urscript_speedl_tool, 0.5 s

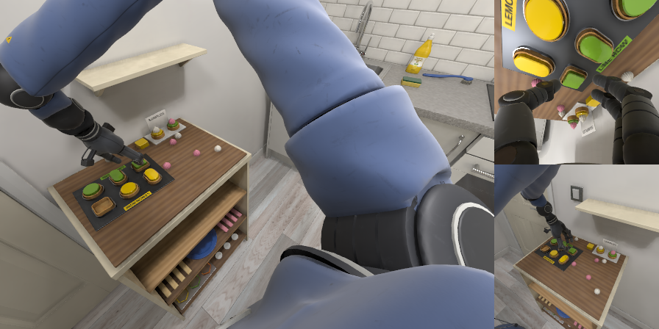R -416 480 502, 1 92 39, -96 -10 25, 55, tips 0 -40 176, 15 38 178, -15 39 178. Base. Camera 564, 0 71 70, 100 0 0

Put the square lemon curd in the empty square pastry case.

speedl(in_tool([-0.164, 0.096, 0.075, 0.23, -0.28, 0.56]), a=5)
rq_move(162)
set_thumb([0.000, 0.000, 0.000])
set_index([0.000, 0.000, 0.000])
set_middle([0.000, 0.000, 0.000])
set_base([0.000, 0.000, 0.000])
